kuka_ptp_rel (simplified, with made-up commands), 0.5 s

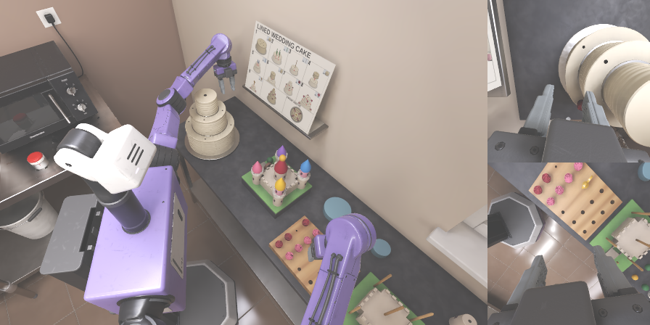R joints 95 32 109 89 -35 -132 25, 520 -97 351, 2 13 -99, 99 -12 1, 67. L joints 149 93 56 53 -43 -144 -52, 316 746 283, 5 -14 -99, -93 -36 0, 42. Torso joints 763. Base. Camera 289 -313 1073, 5 61 -79, 99 -11 -2

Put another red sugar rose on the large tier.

R: PTP_REL {A1 0.02, A2 -0.04, A3 -0.02, A4 0.02, A5 0.00, A6 0.01, A7 0.06}
L: PTP_REL {A1 -7.71, A2 5.67, A3 8.36, A4 32.04, A5 7.13, A6 2.24, A7 48.46}
